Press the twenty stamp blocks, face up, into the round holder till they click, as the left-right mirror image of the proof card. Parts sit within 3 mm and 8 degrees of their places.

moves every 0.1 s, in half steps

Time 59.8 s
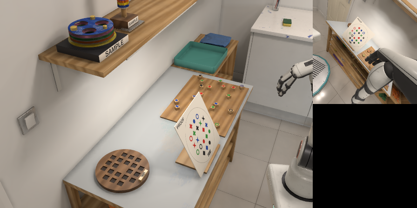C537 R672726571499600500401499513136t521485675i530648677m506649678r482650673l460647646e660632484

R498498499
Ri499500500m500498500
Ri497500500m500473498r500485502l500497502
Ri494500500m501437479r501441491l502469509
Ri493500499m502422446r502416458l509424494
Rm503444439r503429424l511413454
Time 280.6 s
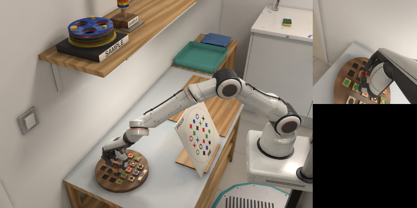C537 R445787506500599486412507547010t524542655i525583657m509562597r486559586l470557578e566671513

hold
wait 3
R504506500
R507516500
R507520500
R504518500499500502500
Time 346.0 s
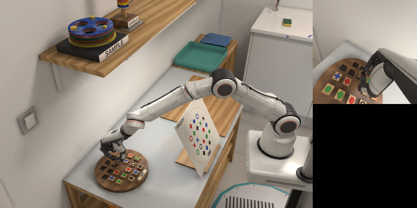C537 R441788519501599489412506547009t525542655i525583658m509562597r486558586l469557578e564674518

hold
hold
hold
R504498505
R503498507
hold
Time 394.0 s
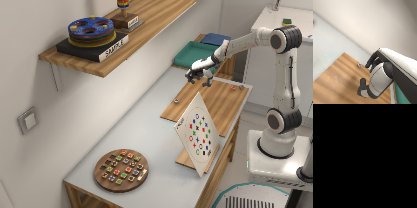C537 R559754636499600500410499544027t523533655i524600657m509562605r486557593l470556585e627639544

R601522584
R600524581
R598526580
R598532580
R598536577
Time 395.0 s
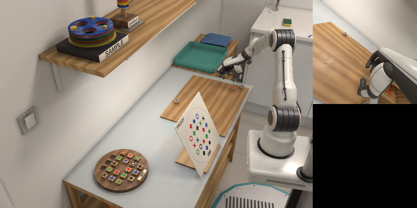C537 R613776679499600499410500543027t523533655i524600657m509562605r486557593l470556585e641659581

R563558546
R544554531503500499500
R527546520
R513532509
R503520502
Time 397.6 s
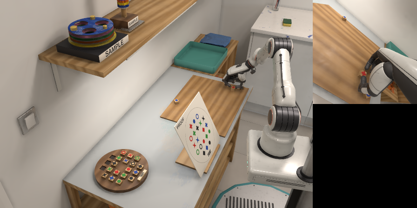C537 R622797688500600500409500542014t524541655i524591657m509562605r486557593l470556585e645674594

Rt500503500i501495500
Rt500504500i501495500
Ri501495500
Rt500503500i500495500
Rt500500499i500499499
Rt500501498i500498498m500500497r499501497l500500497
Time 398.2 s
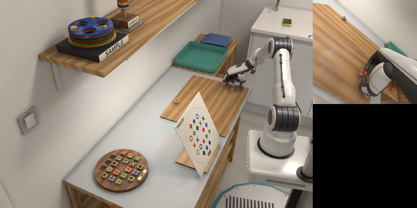C537 R622796688500600500409500542008t524544656i525585657m509562605r486557593l470556585e645674594

Rm500500496r500500496
Rt500503499i500497499m500500495r500500496l501500496
Rm500500496r500501496l501501496
R499492497m500500496
R499484497r500501497
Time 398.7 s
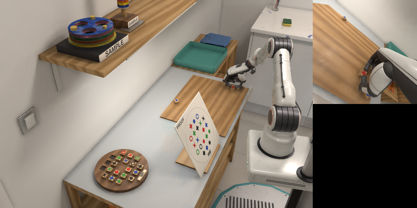C537 R622796688500600500409500542008t524544655i525585657m509562599r486558587l470557579e645674593

R501474498l500500499
R501468498
R500468500
R498474499
R498486499
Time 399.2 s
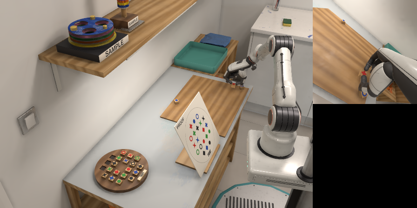C537 R622789688500600500409500542008t524544655i525585657m509562597r486558586l469557578e645670591

hold
hold
R486494489
R469488478
R445484467
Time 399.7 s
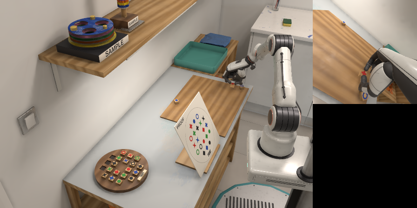C537 R619787686500600500409500542008t524544655i525585657m509562597r486558586l469557578e644668589

R423482460498500499500
R403480451497500501500
R389480447497500501500
R384482444497500501500
R381482445497500501500
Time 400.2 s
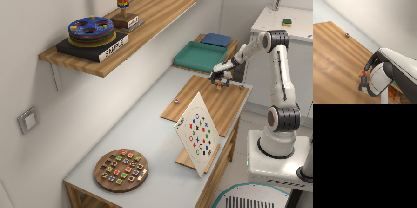C537 R592783673500600498409501542008t524544655i525585657m509562597r486558586l469557578e632659581

R384484444497502501500
R382486440
R387488439499500502500
R388488437498500503500
R389488436496500502500
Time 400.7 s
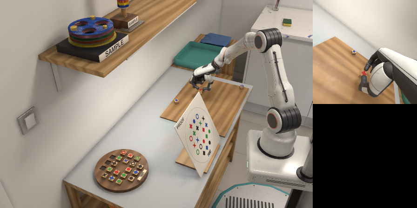C537 R560780657500600496410502543008t524544655i525585657m509562597r486558586l469557578e620653571

R390488434
R391490429499502502500
R390490427498502503500
R396492426
R397492424498500503500
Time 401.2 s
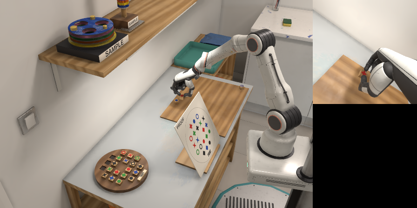C537 R533778640500600493410503544008t524544655i525585657m509562597r486558586l469557578e609651563

R396494421496500502500
R397496419
R401496417499502502500
R404496417498502503500
R404498412
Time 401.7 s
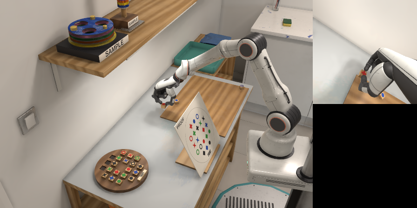C537 R502777615500600491411504545008t524544655i525585657m509562597r486558586l469557578e598652555

R405498410496500502500
R411498409
R412500408499502502500
R413502406498502503500
R414502401496502502500
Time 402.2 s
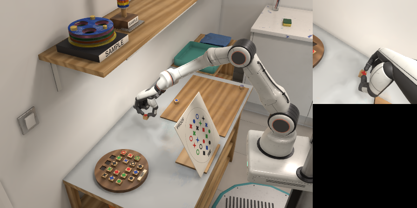C537 R476778590500599489411505545008t524544655i525585657m509562597r486558586l469557578e586656547

R418504402
R422506400498502503500
R424508396
R424508396496500502500
R429510397
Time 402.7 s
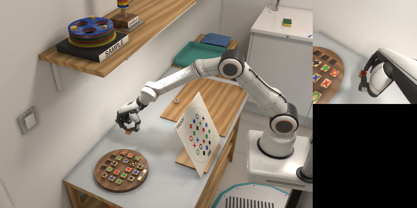C537 R454780562499599487411506546008t524544655i525585657m509562597r486558586l469557578e574664537

R435512398496502502500
R444514407
R453516422
R463518436
R474518452
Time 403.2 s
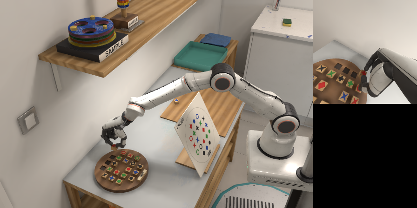C537 R439785538499599485412506547008t524544655i525585657m509562597r486558586l469557578e564674527

R487516472498500503500
R496512488
R499506497
hold
hold
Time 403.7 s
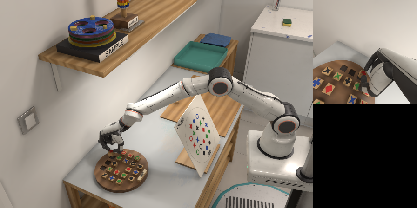C537 R436788534498599485412506547008t524544655i525585657m509562597r486558586l469557578e562677526

hold
hold
hold
hold
R505498503
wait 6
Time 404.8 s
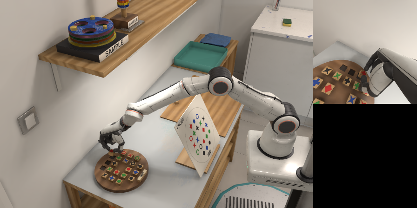C537 R437788534498599484412506547008t524544655i525585657m509562597r486558586l469557578e562677526

R502504504497502501500
R502514504493504500500
R502518504493504500500
R502516501
R502512501499502502500
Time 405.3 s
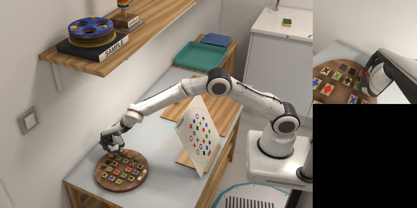C537 R437793534497598481413507549008t524544655i525585657m509562597r486558586l469557578e561679527

R503510499
R501508503
R500508504
R502504501509500504500
R503500495520500506500
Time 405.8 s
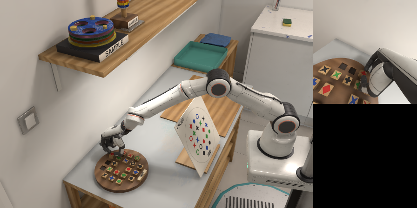C537 R437795534496599485413504549008t524543655i525584657m509562597r486558586l469557578e561679526

R503498492517500506500
R502498497508500503500
Rt501503499
R502498501
hold
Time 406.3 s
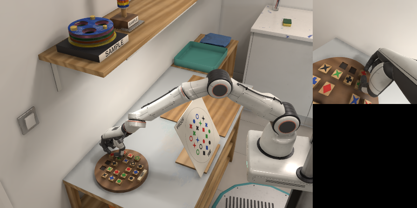C537 R437795534494599491413500550008t524543655i525585657m509562597r486558586l469557578e561678524

hold
R502496501t500502499i500498499
R502494501t500501500i500499500
Rt500499500i500501500
Rt500498500i500502500
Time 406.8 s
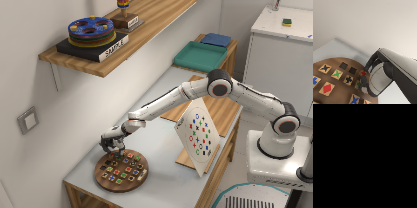C537 R437795534494599491413500550008t524543655i525585657m509562597r486558586l469557578e561678524

R502496501t500497500i500503500
R502494501t500494500i499509500m500500503r500500503l500500502
R499488502t499490500i498513499m500500506
R493484503504500498500i498512500m500500506r499501505l500500502
R483486508508498495500t499496500m500500505r499500503l500500502
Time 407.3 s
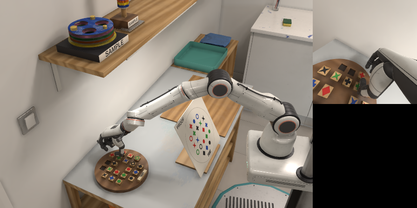C537 R435792535495600493413500549026t523533655i523599656m509561603r486558590l469557580e561678524

R474494511512496493500i500502500r500500503l500500502
R472502513512496493500r500499502l500500502
R477506509508496495500r500499502l501500502
R490512505506498499500r500499502
R499518502l501499501
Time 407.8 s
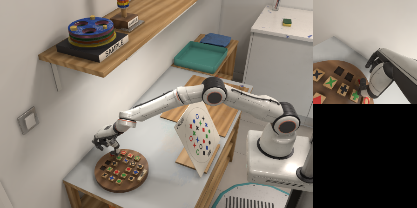C537 R430794537500600500412500547026t523533654i524600656m509561605r486557593l469557583e557687523

R506524499
R509534501l500499501
R509542501t501499501
R511550502
R511548502t502499505
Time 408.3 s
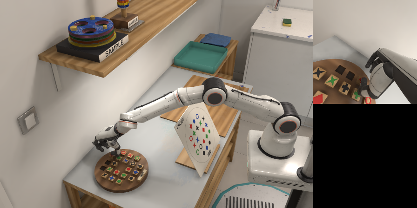C537 R431796537500600499411501546024t522535649i524600656m509561605r486557594l469556584e556688523

R508546503t502498506l501500500
Rt502496508
Rt503496509
R507540504t503495509
R501512506t503495509
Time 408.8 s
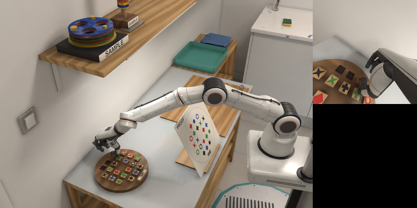C537 R431796537501600499411502546024t523536652i524600656m509561605r486557594l470556584e556689523

R499482509t503494509
R514468523503504502500t502493507
R535462542502508504500
R556460565501512503500t499501497
R572466584499514502500t498503495
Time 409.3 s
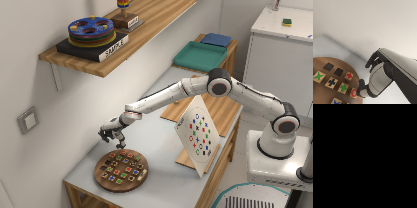C537 R439787548500600500415500553029t525530659i524600656m509561605r486557594l470556584e561678526

R578476593500516500500t498503495
R585480597501518498500t499502497
R586484599501518498500
R584486599501518498500
R585490600499518497500
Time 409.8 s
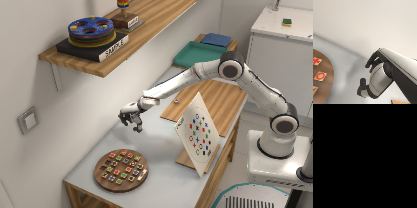C537 R461783575499600500425499566027t523533654i524600656m509561605r486557594l470556584e574663535

R585492600499518497500
R586494599501520498500
R586494599501518498500
R585494600501518498500
R584496602501518498500
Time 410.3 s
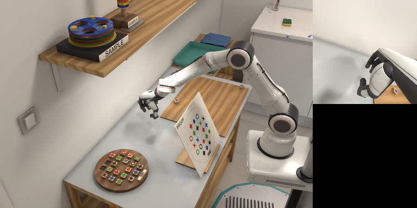C537 R485781602499600499437500578027t523533654i524600656m509561605r486557594l470556584e585656544

R584500599501518498500
R586502599501520498500
R586502599501518498500
R584504599501518498500
R584508599501518498500
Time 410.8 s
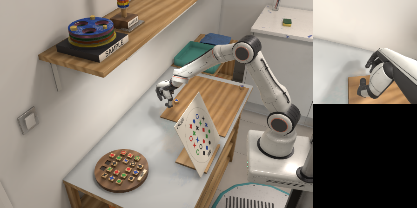C537 R508783629499600499451501587027t523533654i524600656m509561605r486557594l470556584e593654553

R581512593501518498500
R571514582503516499500
R562516571503514499500
R548520555503510499500
R535522542503508499500
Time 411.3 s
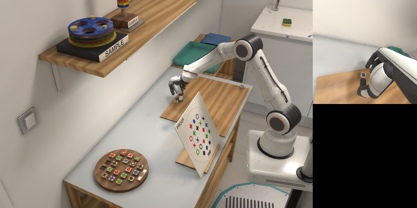C537 R525788649499600499463501593027t523533654i524600656m509561605r486557594l470556584e597657562

R518518524
R508514510501502498500
R503506502
hold
hold
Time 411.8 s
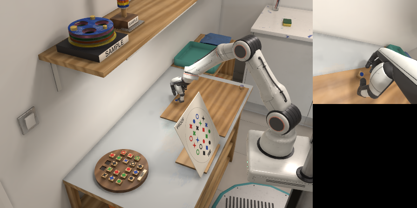C537 R526791652500600499464500593027t523533654i524600656m509561605r486557594l470556584e597659565

hold
hold
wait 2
R500498496
hold
hold
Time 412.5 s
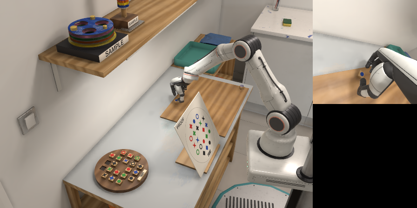C537 R526791651500600500464500593027t523533654i524600656m509561605r486557594l470556584e596659565

hold
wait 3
R502506501t501507500i501495500
R501516506
R501522506i500495500
R501518506i500495500
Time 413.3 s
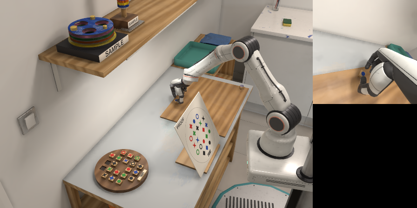C537 R526795652500600499464501593017t524539654i524595656m509561605r486557594l470556584e595660566

R501510503t500501500i500495500
R500506500t500501500i501495500
R501500498t500502500i501495500
Rt500503500i500495500
Rt500503500i500495500
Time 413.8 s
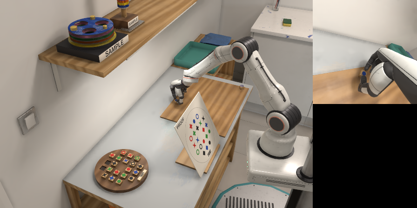C537 R526796653500600500464500593011t524542655i525587657m509561605r486557594l470556584e595662567

Rt500504500i500495500
Rt500504500i501495500
Rt500499500i500499500
Rt500501499i500498499m500500499r500500498l500500499
Ri500498498m500500496r500500496l500500497
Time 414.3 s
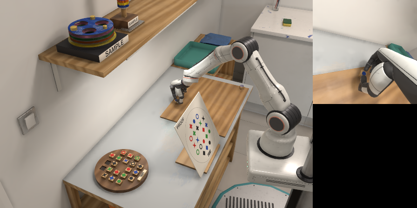C537 R526796653500600500464500593008t524543655i525584657m509561604r486557593l470556584e595662567

Rt500504499i500497499m500500495r500500496l501500496
Rm500500496r500500496l501501496
R501492498m500500496r500501497
R501484498m500501497r500501497l500501498
R501472498i501496498r500502498
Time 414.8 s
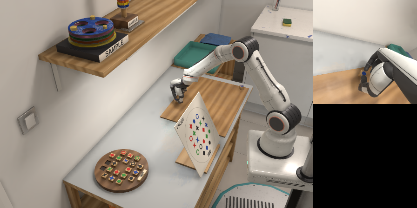C537 R526794653500600500464500593008t524544655i525585657m509562598r486557587l470557579e595661567

R501466498
R501470498
R504476498
R504486498
R501494498
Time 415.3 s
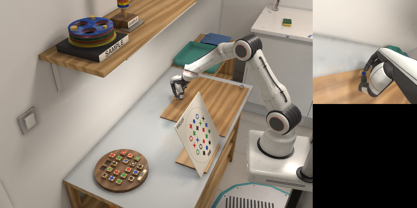C537 R526788653500600500464500593008t524544655i525585657m509562597r486559587l470557579e597658564

hold
hold
R493492486500498500500
R481486471500496500500
R464480448500492500500
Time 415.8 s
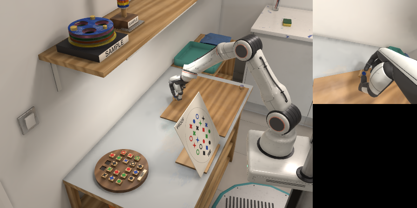C537 R523787648500600500462500592008t524544655i525585657m509562597r486559587l470557579e597657563

R453480429498488499500
R439480413497486501500
R428480401497486501500
R425482395497484501500
R425484395497484501500
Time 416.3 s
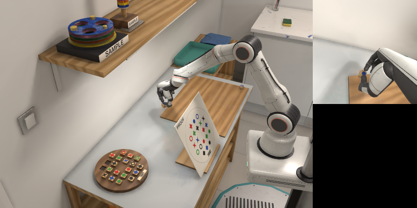C537 R504782623500600499450501586008t524544655i525585657m509562597r486559587l470557579e593653552

R425486395496484500500
R425490395496484500500
R425492395496484500500
R425492395494484501500
R427492396494484501500
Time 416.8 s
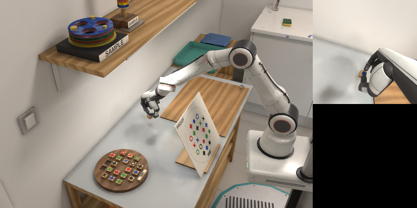C537 R483779594502600496437504578008t524544655i525585657m509562597r486559587l470557579e587654542

R426492397497484501500
R424494396497484501500
R424498396496484500500
R426498397494484501500
R424498396496482502500
